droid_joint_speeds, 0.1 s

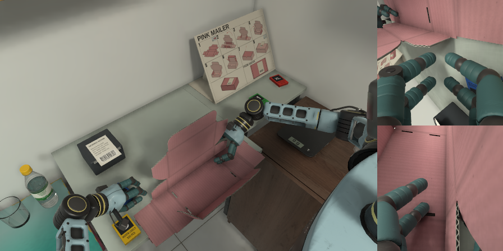R joints 25 53 -39 86 116 -63 -2, 478 -181 883, 11 85 -52, 99 -5 12, 30, tips 19 -23 131, 19 23 131, -19 23 131, -19 -23 131. L joints 50 39 -58 71 112 -65 -90, 543 103 909, 3 -80 -59, 21 59 -78, 10, tips 19 13 131, 19 -13 131, -19 -13 131, -19 13 131. Torso joints 729. Base. Camera 135 288 1639, 49 -49 -72, -72 -70 -1

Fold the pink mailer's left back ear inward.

[-0.01, 0.01, 0.00, 0.01, 0.00, 0.01, 0.00, 0.87, 0.000, 0.000, 0.000, 0.000, 0.000, 0.000, 0.000, 0.000, 0.000, 0.000, 0.000, 0.000, 0.03, -0.23, -0.07, -0.14, -0.08, 0.11, 0.04, 0.91, 0.000, 0.000, 0.000, 0.000, 0.000, 0.000, 0.000, 0.000, 0.000, 0.000, 0.000, 0.000, 0.000, 0.000, 0.000, 0.00]
